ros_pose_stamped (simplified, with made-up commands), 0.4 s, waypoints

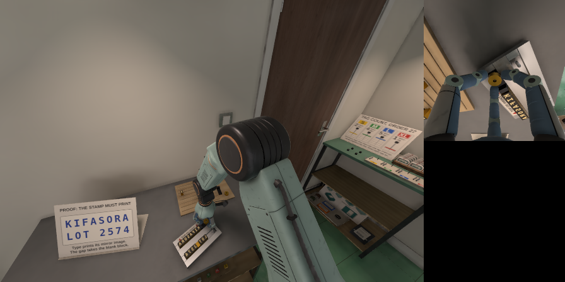R 420 67 40, 0 0 -100, -73 68 0, 29, tips 0 -23 147, 19 11 147, -20 11 147. Base. Camera 54 178 726, 80 -31 -52, -36 -93 0
pose: {position: {x: 0.4199, y: 0.0670, z: 0.0397}, orientation: {x: 0.400, y: -0.916, z: 0.000, w: 0.002}}
gripper: {position: 0.0292}
thumb: {thumb_x: 0.0000, thumb_y: -0.0226, thumb_z: 0.1465}
index: {index_x: 0.0194, index_y: 0.0113, index_z: 0.1467}
middle: {middle_x: -0.0198, middle_y: 0.0113, middle_z: 0.1468}
base: {forward: 0.0000, left: 0.0000, turn_left: 0.000}

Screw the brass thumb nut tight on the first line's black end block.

pose: {position: {x: 0.4199, y: 0.0670, z: 0.0398}, orientation: {x: 0.400, y: -0.916, z: 0.000, w: 0.002}}
gripper: {position: 0.0069}
thumb: {thumb_x: 0.0000, thumb_y: -0.0142, thumb_z: 0.1457}
index: {index_x: 0.0141, index_y: 0.0080, index_z: 0.1454}
middle: {middle_x: -0.0133, middle_y: 0.0080, middle_z: 0.1453}
base: {forward: -0.0001, left: 0.0000, turn_left: 0.000}
